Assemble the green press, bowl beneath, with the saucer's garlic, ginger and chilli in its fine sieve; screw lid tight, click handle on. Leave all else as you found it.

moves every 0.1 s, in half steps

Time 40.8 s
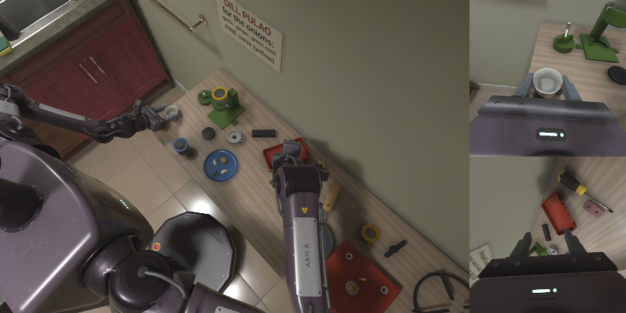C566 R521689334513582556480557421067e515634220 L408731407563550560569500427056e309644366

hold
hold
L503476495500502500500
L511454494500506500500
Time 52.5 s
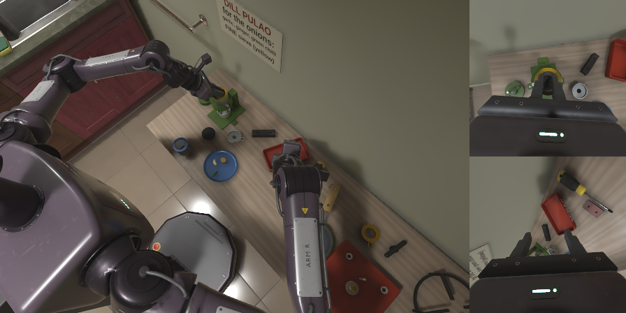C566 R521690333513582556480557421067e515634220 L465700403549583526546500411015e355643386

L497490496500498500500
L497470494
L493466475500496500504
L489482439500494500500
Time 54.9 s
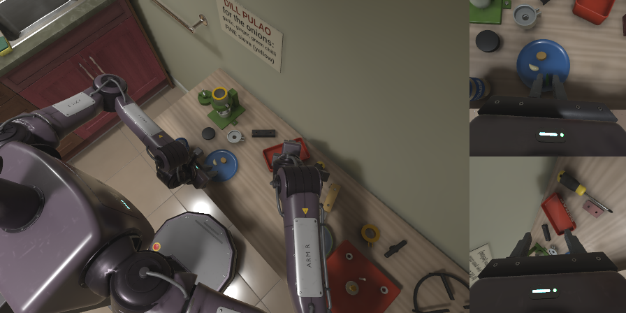C566 R521690333513582556480557421067e515634220 L454727336542584534563501422019e386654375

hold
L496516499
L498532498
L498534498
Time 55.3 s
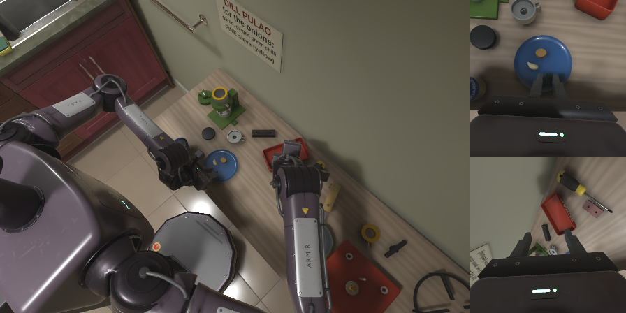C566 R521690333513582556480557421067e515634220 L454731336542584534563501422019e386654375

L497526496500500498500
L498514498
hold
hold
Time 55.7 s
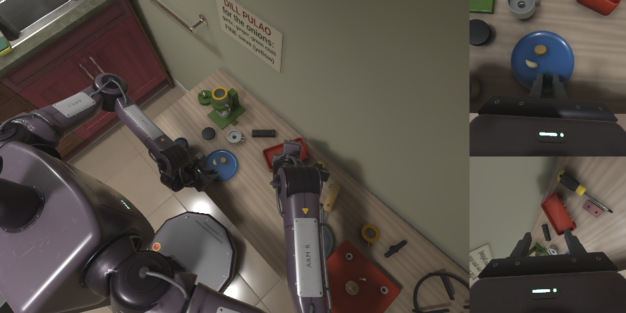C566 R521690333513582556480557421067e515634220 L454734335542584534563500422019e385654375

L498498498498500500489
hold
hold
hold
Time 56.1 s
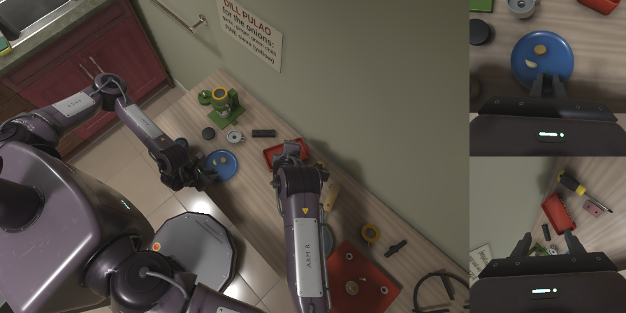C566 R521690333513582556480557421067e515634220 L454734335542584533563500422018e385654376

hold
hold
hold
hold
L499474504
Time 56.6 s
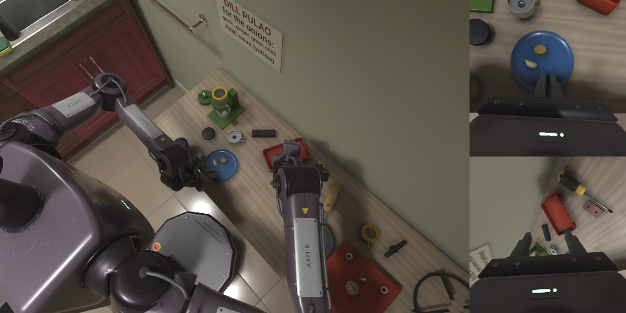C566 R521690333513582556480557421067e515634220 L454734335542584533563500422008e385654376

L499450514
L501436540
L507430568
L509430582
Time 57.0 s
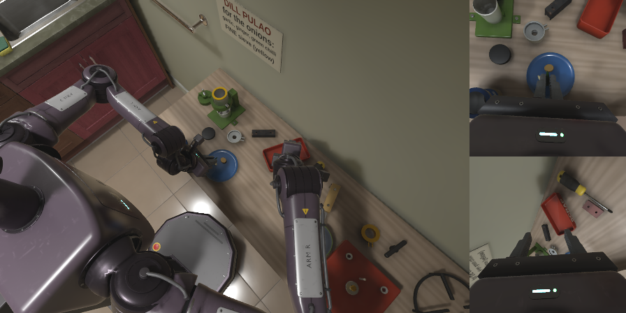C566 R521690333513582556480558421067e515634220 L456719346542584533563500422008e381649380

L508434588
L509440590
L509446592
L512454595
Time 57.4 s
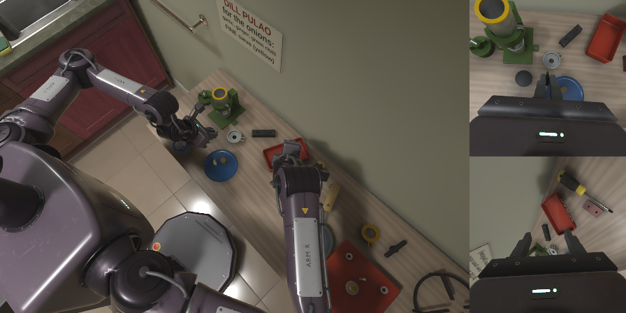C566 R521690333513582556480557421067e515634220 L459707367542584533563500422008e370638386

L512460599
L511464602
L509464602
L510464596
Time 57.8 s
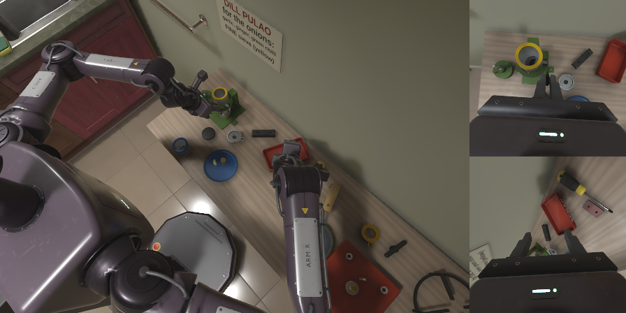C566 R521690333513582556480557421067e515634220 L462699390542585533563500422008e362632388

L508470586
L506484566
L504502544
L500516520
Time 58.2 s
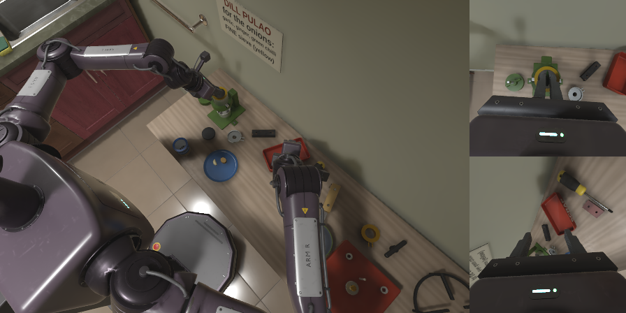C566 R521690333513582556480557421067e515634220 L464697403542584533563500422008e360630389

L497522505
L498516498
L498504498
hold
hold
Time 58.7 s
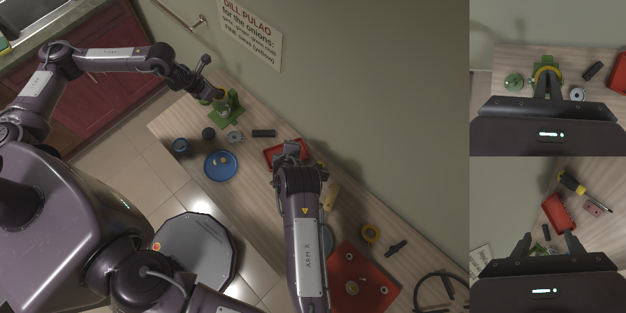C566 R521690333513582556480557421067e515634220 L464700403542584533563500422008e360632389

L498498498502500500505
hold
hold
hold
hold
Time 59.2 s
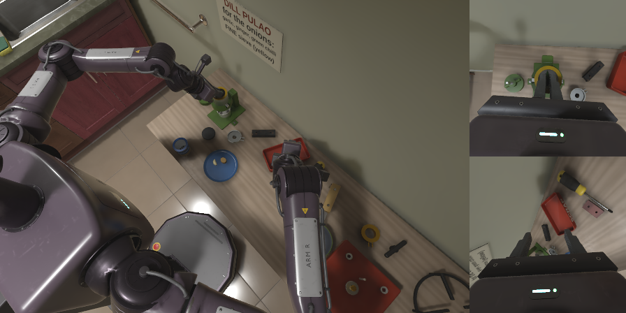C566 R521690333513582556480557421067e515634220 L464700403542584534563500422008e360632389

hold
hold
hold
L498492498500504500500
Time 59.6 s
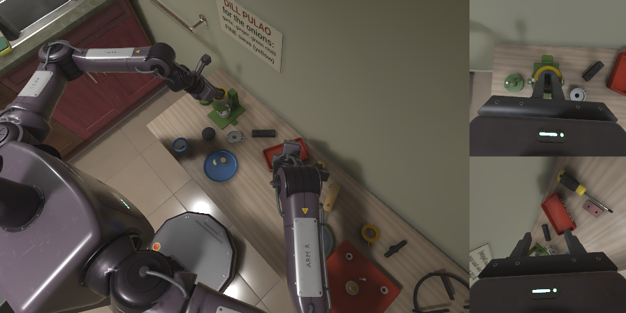C566 R521690333513582556480557421067e515634220 L464700403542584534563500422013e360632389

L498478498500512498500
L499472486500522498500e486482503
L500478465500532500500
L501488449500536500517
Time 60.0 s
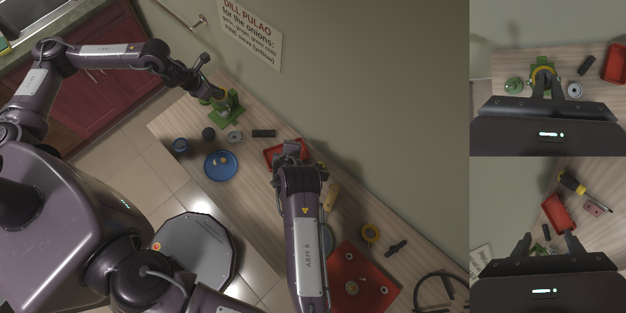C566 R521689334513582556480557421067e515634220 L464696399547584527549500413013e357629389

L499502441500536500500
L501512439500538498500
L501516439500538498500
L499520441500538500500
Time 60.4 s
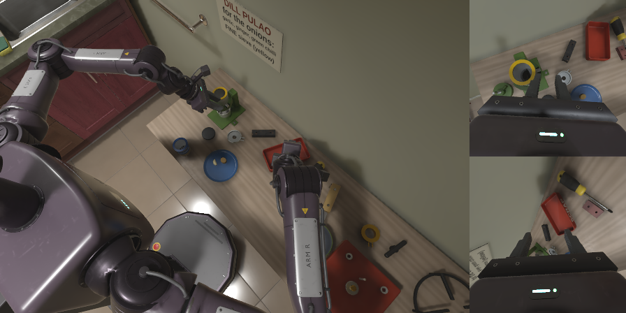C566 R521690333513582556480557421067e515634220 L465698386553584512523500403030e354630389

L499524441500538500500
L500528443500538498500
L498532445500538498500
L498534445500538500500
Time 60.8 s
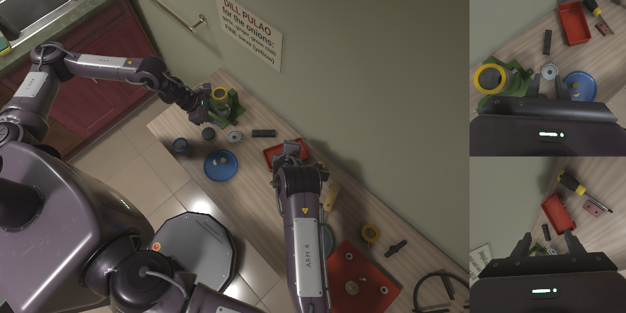C566 R521690333513582556480557421067e515634220 L465704374555583496493500400030e354633388

L498536445500536500500
L496536448498536498500
L496536446498538498500
L496536446500538500500
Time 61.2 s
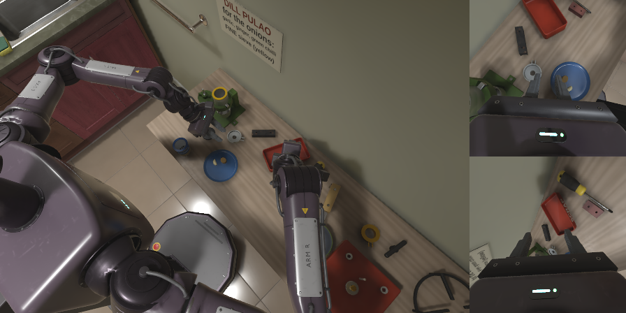C566 R521690333513582556480557421067e515634220 L465712362552583480465500406030e357636388

L496536448500536500500
L496536448500536498500
L495538452500534498500
L495536462500528500500
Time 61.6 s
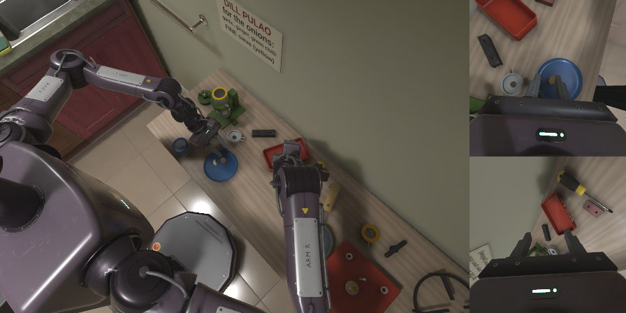C566 R521690333513582556480557421067e515634220 L464721350545583467441500420030e363639387

L496534476500516500500
L496524489500506500500
L495510497500502500500
hold
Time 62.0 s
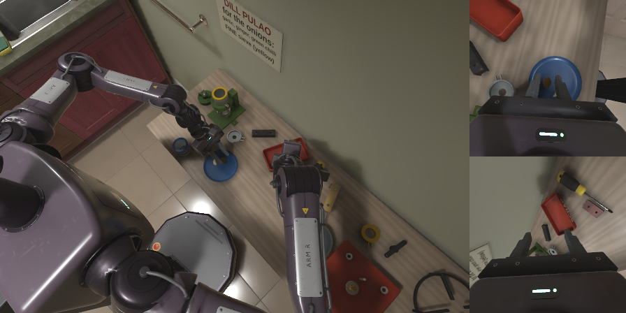C566 R521690333513582556480557421067e515634220 L464726347542583463434500425030e366641386

hold
hold
L498500500500506500500
L498502498500514500500
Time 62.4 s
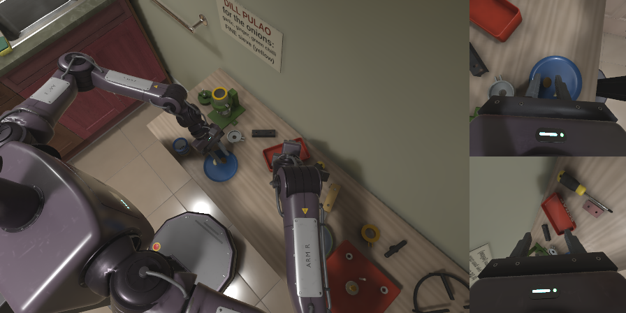C566 R521689333513582556480557421067e515634220 L464727347541583462432500427030e366641386

L496506499500524500500
L494512499500528500500
L494516499500528500500
L496518501500524498500
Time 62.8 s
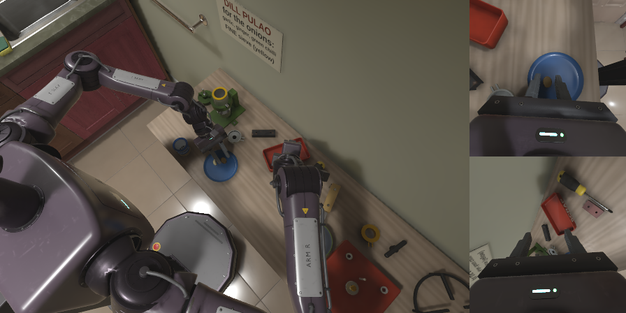C566 R521690333513582556480557421067e515634220 L464730347532583454418500442030e372640385

L496522501500514500500
L496524499
L496514499500500500500
hold
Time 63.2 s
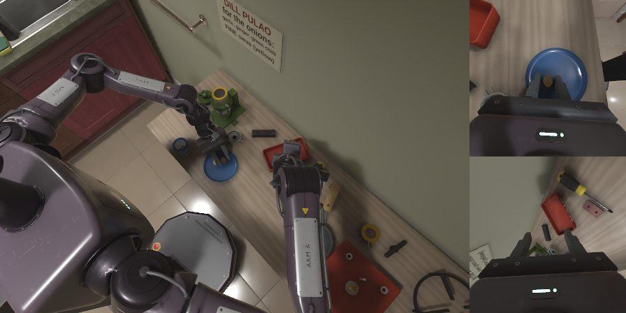C566 R521690333513582556480557421067e515634220 L464734347530583453416500446030e375641384

hold
L498500498500500500487
hold
hold
hold
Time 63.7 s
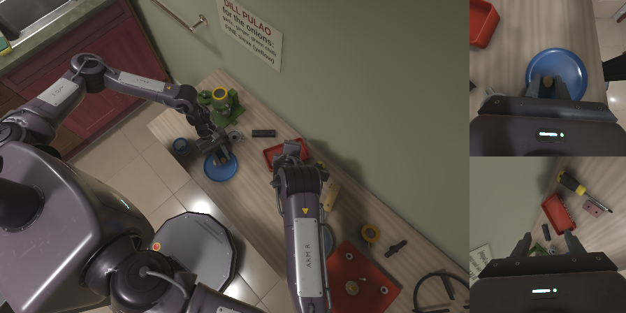C566 R521690333513582556480557421067e515634220 L464734347530583453416500446029e375641384

hold
hold
hold
L496498501500500500495
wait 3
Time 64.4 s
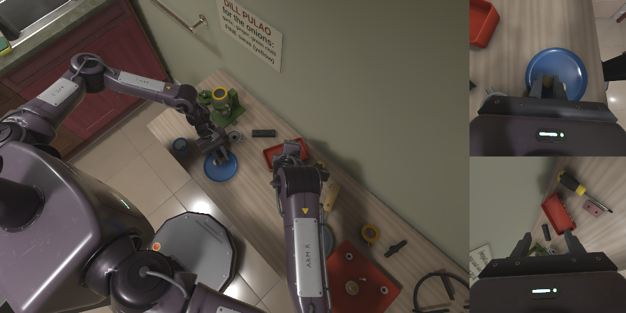C566 R521690333513582556480557421067e515634220 L463734347530583453416499446020e375641384

L499474504500492498500
L501448514500482498500
L499430539500474500500
L500422563500468500500e460462516
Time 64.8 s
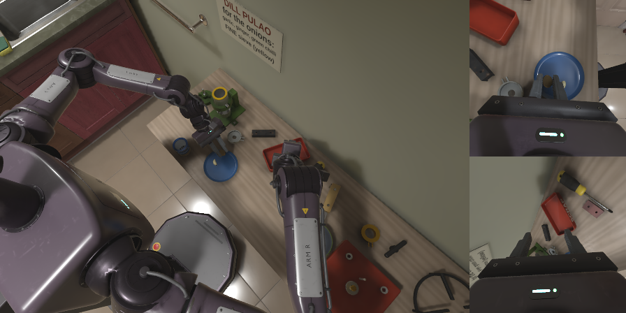C566 R521690333513582556480558421067e515634220 L464722353537583458426500433020e369638386

L500420577500466500500
L499424582500466500500
L500430586500464500500
L500436589500464500500
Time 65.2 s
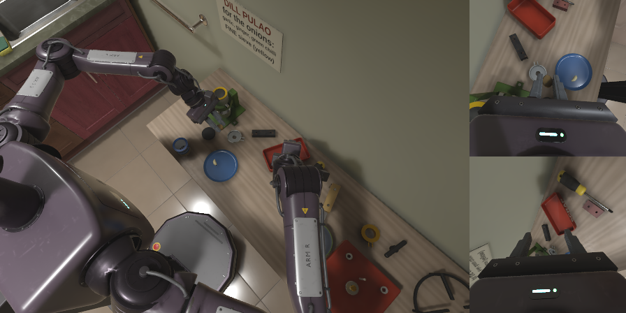C566 R521690333513582556480557421067e515634220 L464706372547583470446500416020e359630389

L499440596500464500500
L498446598500464500500
L498452598500464500500
L496462590500464500500
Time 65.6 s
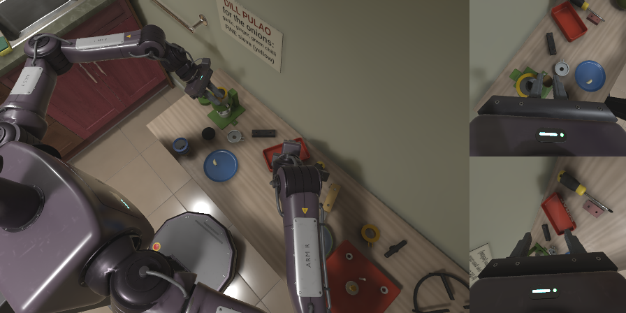C566 R521689333513582556480557421067e515634220 L465695394554583484472499404020e355626389

L498482567502470500500
L497506541502478500500
L499520518500486500500
L499526504
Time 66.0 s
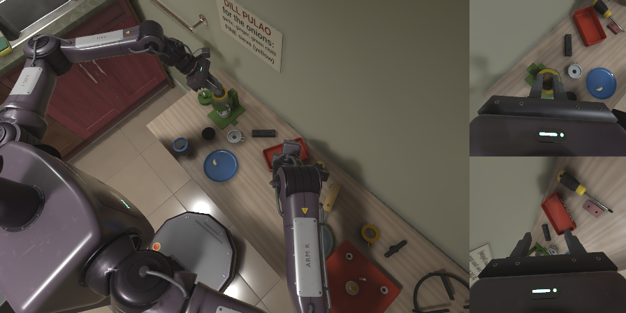C566 R521689333513582556480557421067e515634220 L465697402555583492486499401020e354626389

L498516498
hold
hold
hold
L498500498500500500510
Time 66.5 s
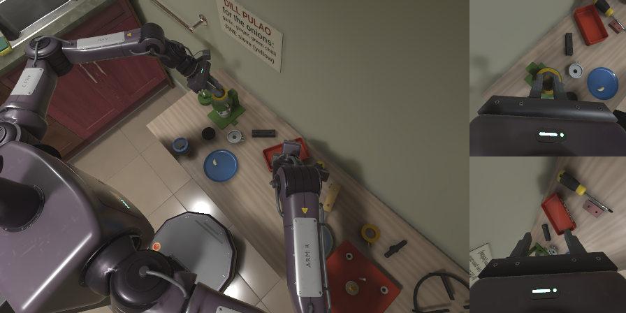C566 R521689333513582556480557421067e515634220 L465698402555583492486500401020e354627389

L498500498500500500504
hold
L498498498
L497490494500504500500
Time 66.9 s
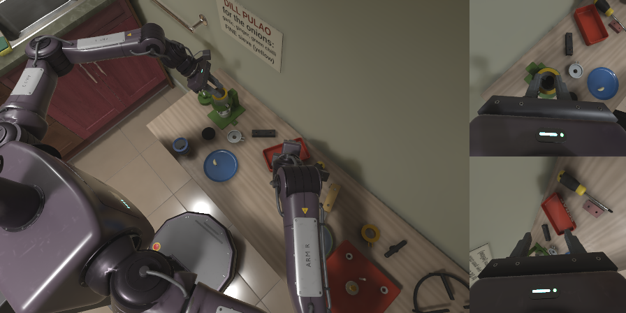C566 R521690333513582556480557421067e515634220 L465698402555583492486499401026e354627389

L496480489500512500500
L495480471502522500500
L491492441500530500500
L485506421500534500500
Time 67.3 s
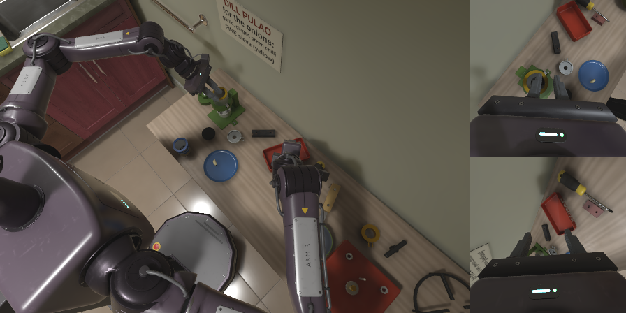C566 R521690334513582556480557421067e515634220 L463695393553583482468500405024e354626389

L485516419500536500500
L486522423500536500500
L486528425500536500500
L486536427500536500500
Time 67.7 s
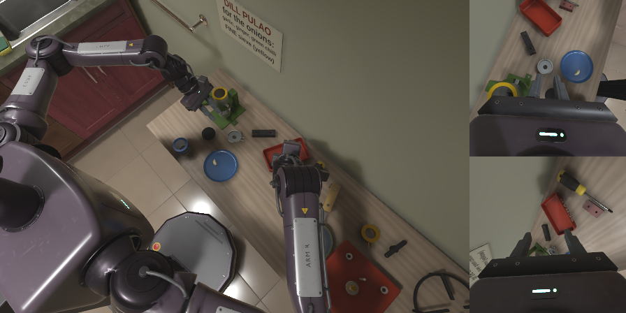C566 R521689333513582556480557421067e515634220 L461701376546583469443500418024e355627389

L487542431500536500500e533506502
L485546432500536502500
L486546434500536500500
L485546432500536500500
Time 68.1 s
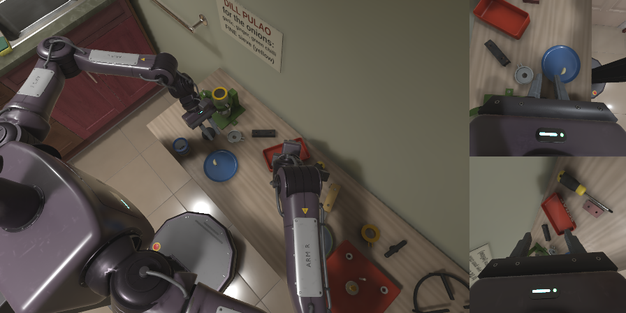C566 R521690333513582556480557421067e515634220 L458712361535583457422500437024e361629389

L486546434500536500500
L484546436500536500500
L485546440500532500500
L488542456500524500500
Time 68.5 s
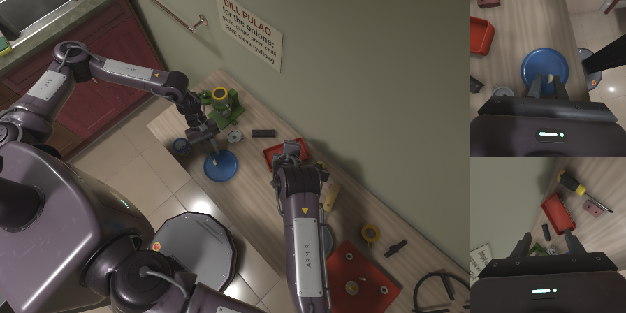C566 R521690333513582556480557421067e515634220 L455722348523584450409500459024e369633388

L491534475500514500500
L494524489500506500500
hold
L498500500
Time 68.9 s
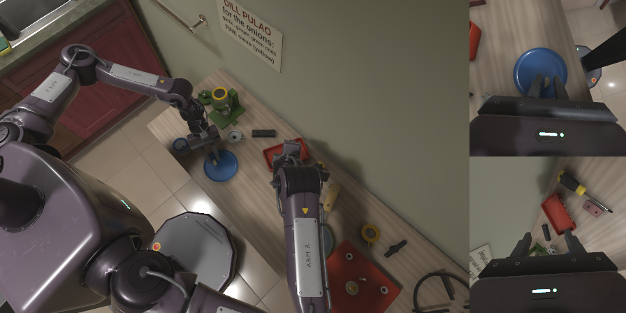C566 R521690333513582556480557421067e515634220 L455727345520584449407500463024e372635387

hold
hold
L498514500
L496532499502500500500
L496534499
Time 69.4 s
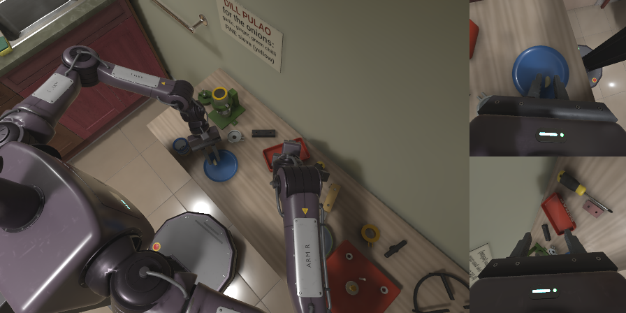C566 R521690333513582556480557421067e515634220 L455730345520584449407500463024e373637386

L496526499
L496514501
hold
L498500498
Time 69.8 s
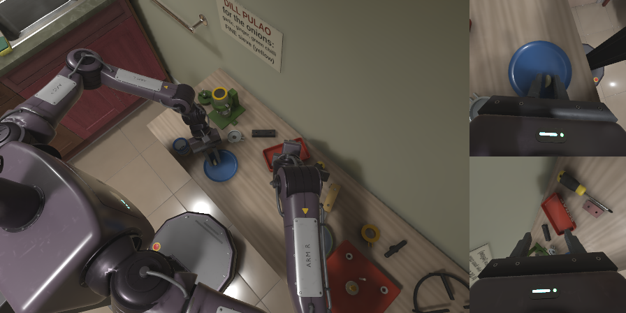C566 R521690333513582556480557421067e515634220 L455734346520584450407500463024e374638385

L498500498500500500486
hold
hold
hold
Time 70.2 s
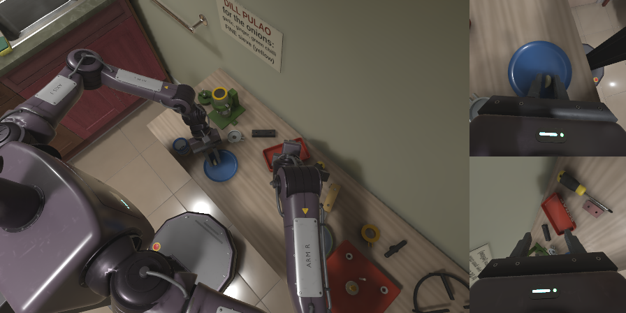C566 R521690333513582556480557421067e515634220 L455734345520584450407500463021e374639385

hold
hold
L496498499500500500497
hold
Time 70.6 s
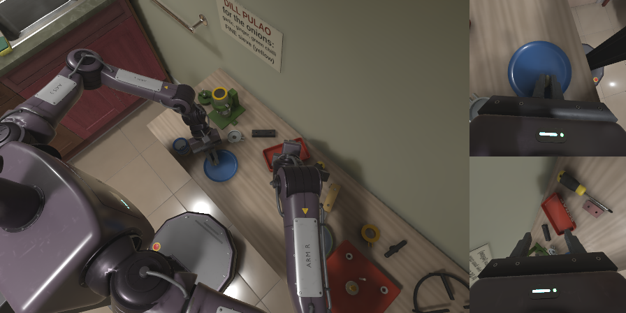C566 R521690333513582556480557421067e515634220 L454734345520584450407500463011e374638385

hold
L498498500
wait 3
L498480502500492500500
L501460508500484500500
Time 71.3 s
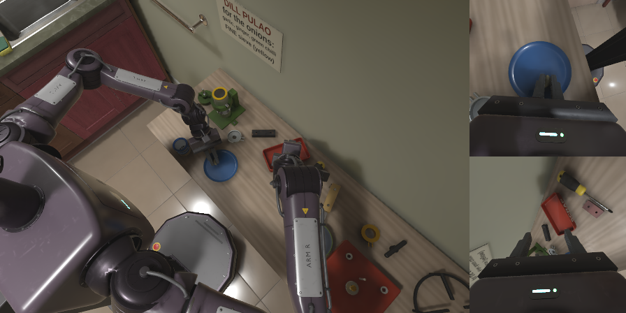C566 R521690333513582556480557421067e515634220 L455732346521584450408500461011e373638386

L504444530500476498500
L507436550500468498500
L509434561500464500500
L510434563500464500500
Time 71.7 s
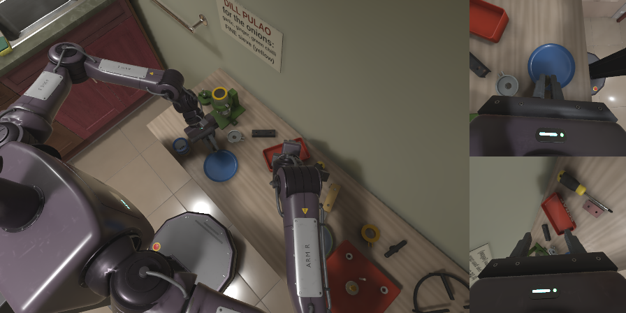C566 R521689333513582556480558421067e515634220 L457719355532584456420500441011e364633388

L512434563500464500500
L510434565500464500500
L510434565500466500500
L510438565500466500500
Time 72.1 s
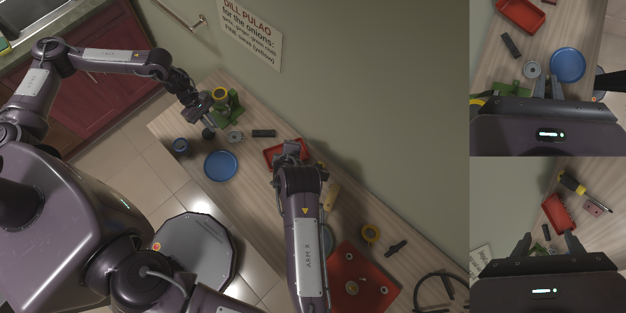C566 R521690333513582556480557421067e515634220 L460705370543584467439500421011e356628389

L511444569500464500500
L509454570500464500500
L510464573500464500500
L510474573500466500500
